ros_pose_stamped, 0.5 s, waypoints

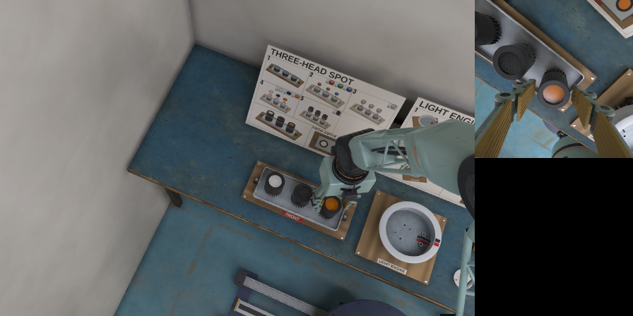R 430 -357 101, -6 12 -99, -87 -50 -1, 72. Base. Camera 571 40 1412, 12 -30 -95, -92 -40 1
pose: {position: {x: 0.4301, y: -0.3570, z: 0.1008}, orientation: {x: -0.863, y: 0.501, z: 0.058, w: 0.038}}
gripper: {position: 0.0721}
base: {forward: 0.0000, left: 0.0000, turn_left: 0.000}

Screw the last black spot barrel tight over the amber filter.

pose: {position: {x: 0.4295, y: -0.3543, z: 0.1003}, orientation: {x: -0.894, y: 0.449, z: -0.002, w: 0.001}}
gripper: {position: 0.0519}
base: {forward: -0.0002, left: 0.0000, turn_left: 0.000}
